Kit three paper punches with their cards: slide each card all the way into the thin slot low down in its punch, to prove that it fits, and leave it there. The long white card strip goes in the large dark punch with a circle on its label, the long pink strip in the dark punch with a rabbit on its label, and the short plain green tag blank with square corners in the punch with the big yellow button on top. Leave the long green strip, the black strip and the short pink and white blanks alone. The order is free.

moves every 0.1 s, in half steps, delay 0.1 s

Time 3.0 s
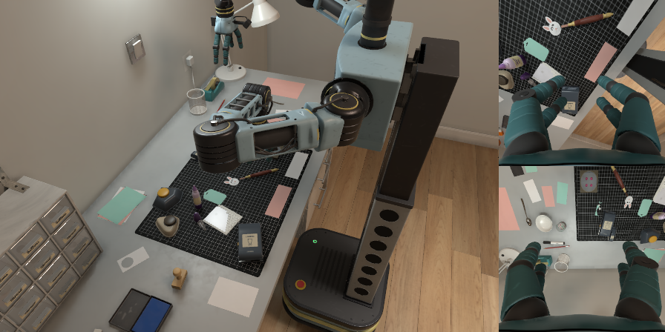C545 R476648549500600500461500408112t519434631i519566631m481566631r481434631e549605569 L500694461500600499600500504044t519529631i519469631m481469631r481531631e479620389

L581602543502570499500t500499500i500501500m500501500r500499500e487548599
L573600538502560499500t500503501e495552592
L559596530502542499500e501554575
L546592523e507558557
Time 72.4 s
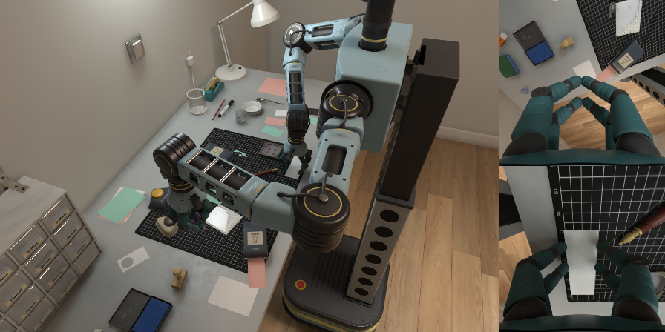C545 R533741495500600500408500540041t519471631i519528631m481528631r481472631e540643558 L458673382500600500574500567000t518506631i519493630m481494630r481507630e524622344

Ri500497500r500502500 L503498501
Ri500496499
Rr500504500
Ri500496499r500504499
Ri500496499r500504499
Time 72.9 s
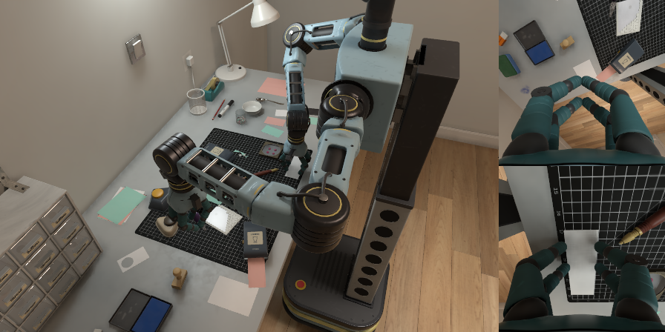C545 R533741495500600500408500540037t519471631i519525631m481528631r481474631e540643558 L458673382500600500574500567000t518506631i519493630m481494630r481507630e524622344

Ri500496499r500504499
Ri500496499r500504499 Lr500496499
Ri500496499r500504499
Ri500496499r500504499
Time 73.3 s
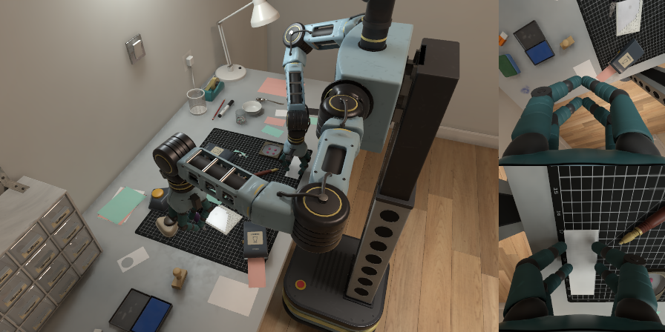C545 R533741495500600500408500540033t519471631i519520630m481528631r481479630e540643558 L458673382500600500574500567000t518506631i519493630m481494630r481507630e524622344

Ri500496499r500504499
Ri500496499r500504499
Ri500496499r500504499
Ri500496499r500504499
Ri500496499r500504499
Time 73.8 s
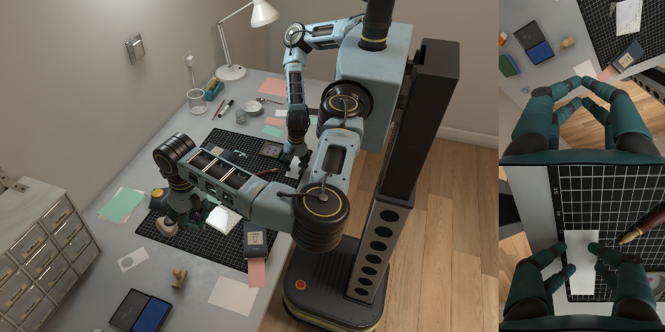C545 R533741495500600500408500540028t519471631i519515628m481528631r481483629e540643558 L458673382500600500574500567000t518506631i519493630m481494630r481507630e524622344

R503500501r500504499
R503506501i500497499
R503514503501498502500i500497499r500503499
R503516503i500497499r500503499 Li500504499
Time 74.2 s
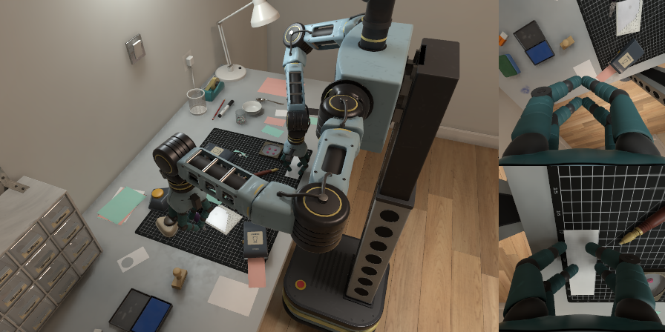C545 R533742495500600500408500539024t519471631i519512627m481528631r481488628e540644558 L458673382500600500574500567000t518506631i519493630m481494630r481507630e524622344

R503512503i500497499r500503499
R503508501i500497499r500503499
R503506501498502501500
R503506501498516501500i500498500r500503500
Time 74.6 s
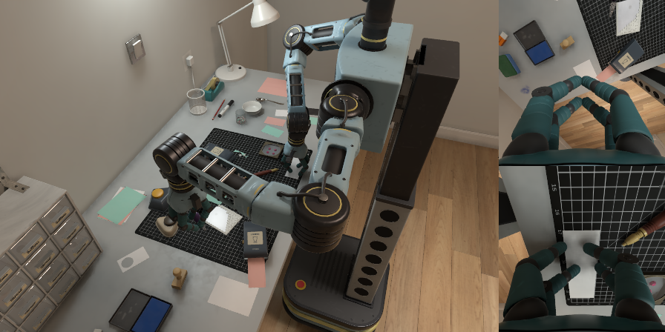C545 R533743496500600500408500539021t519472631i519509627m481528631r481490627e540645558 L458673382500600500574500567000t518506631i519493631m481494630r481507630e524622344

R501506502500530500500i500498500m500501500r500502500
R501504502500542500500i500498500r500503500
R499504503500548500500i500497499r500503499
R500504504501550502500t501501500i500497499r500503499
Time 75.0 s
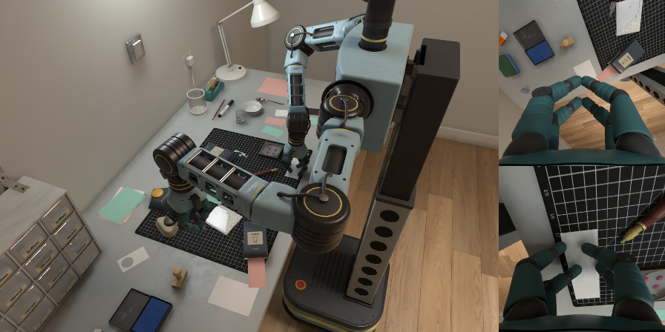C545 R533743495500600500414500551020t518471631i519507626m481529631r481493627e541646559 L458673382500600500574500567000t518506631i519493631m481494630r481507630e524622344

R498504505501552502500t501502500i500497499r500503499
R498504507500552500500t501503499i500497499m500499500r500503499
R496504506500552500500
R496502506500552500500
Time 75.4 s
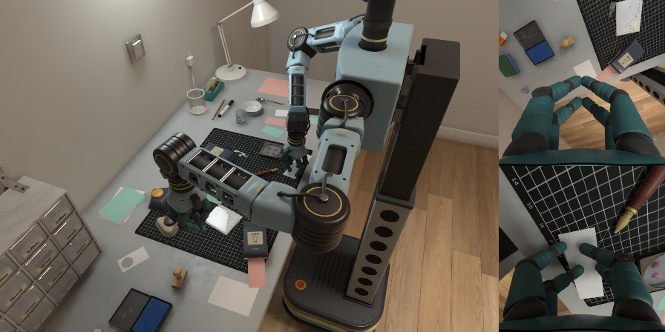C545 R533744496500600500431500572016t519472631i519504625m481529631r481496626e544648560 L458673382500600500574500567000t518506631i519493631m481494630r481507630e524622344

R498502505500552500500t499499501i500497499r500503499
R500504506500552500500
R500504506500552500500t499498501r500503499
R498504505501552502500t500498501i500497499r500503499
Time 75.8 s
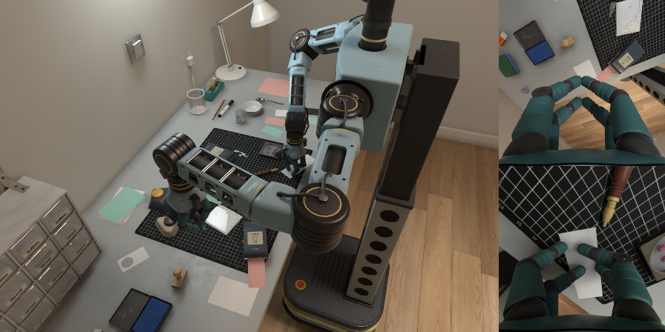C545 R532743497500600500455500590014t518471631i519501625m481528631r481499625e547651562 L458673382500600500574500567000t518506631i519493631m481494630r481507630e524622344

R497504503501552502500r500503499
R497504503503552501500t501501500i500497499r500503499 Lt500499499
R499504503502552499500t501501500i500497499r500503499
R499504503502552499500
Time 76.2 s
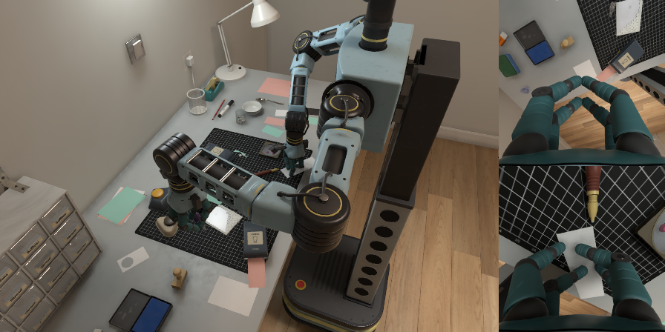C545 R532743497500600500481500598012t518470631i519498624m481528631r481502624e550654563 L458673382500600500574500567000t518506630i519493631m481494630r481507630e524622344

R501504504502552499500 Lt500498499
R501504502502552499500t500501500
R501504504502552499500
R501504504503552501500
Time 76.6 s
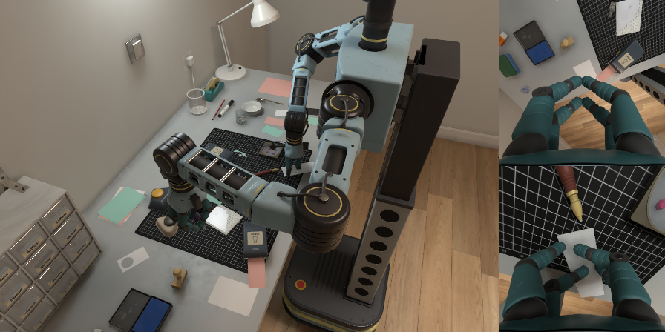C545 R532743497500600500507500600011t518469631i519497623m481528631r481503623e552656563 L458673382500600500574500567000t518507630i519493630m481494630r481507630e524622344

R501504504503552501500
R501504502502552499500
R501504502502552499500
R501504502500552500500
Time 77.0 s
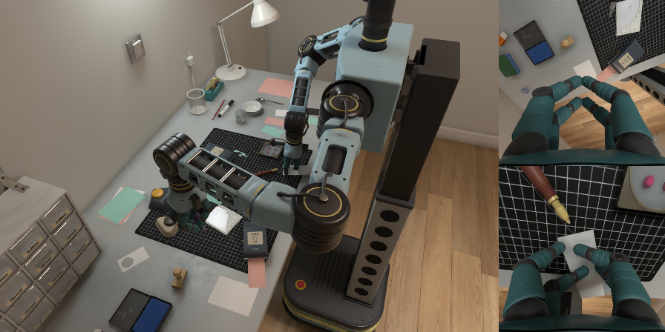C545 R532743497500600500530500595011t518469631i519497623m481528631r481503623e554658563 L458673382500600500574500567000t518507630i519493630m481494630r481507630e524622344

R501504504500550500500
R501504504502536499500
R503504503502522499500
hold
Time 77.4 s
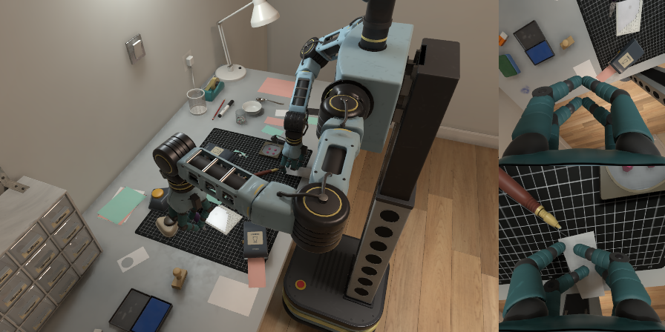C545 R531743497500600500552500586011t518469631i519497623m481528631r481503623e557660563 L458673382500600500574500567000t518507630i519493630m481494630r481507630e524622344

hold
Rt500501500
hold
R501496502500500500500
R495480504t500501500
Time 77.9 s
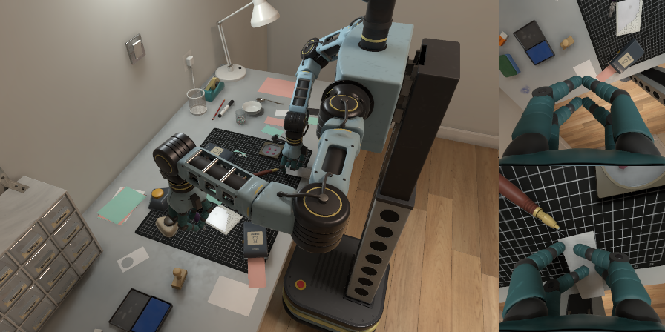C545 R532743497500600500554500584012t518469631i519497623m481528631r481503623e557661563 L458673382500600500574500567000t518507630i519493630m481494630r481507630e524622344

R484460508t500499500i500501500m500501500r500499500
R456440515t500490500i500522505m500509500r500478505
R426434525503502501500t500481500i500540508m500518500r500460508
R389442530t501487500i500539507m500514500r500461507
